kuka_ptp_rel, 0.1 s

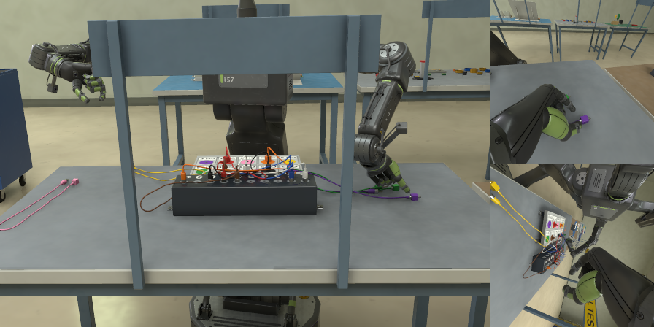R joints 91 92 -87 93 -24 83 27, 396 -368 271, 65 57 -51, -65 76 1, 13, tips 15 27 124, 15 66 125, 6 43 74, -10 40 66, -22 39 59. L joints 93 52 -132 79 97 -103 -130, 338 500 39, -14 62 -77, 97 23 1, 12, tips 15 -28 124, 16 -65 125, 7 -44 74, -10 -40 66, -21 -39 60. Torso joints 455. Base. Camera 1688 394 530, -92 -23 -31, -23 97 -2

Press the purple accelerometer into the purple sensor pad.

R: GRIP(12.8)
L: PTP_REL {A1 -1.19, A2 0.00, A3 -0.04, A4 -1.52, A5 -0.51, A6 0.97, A7 -1.15}
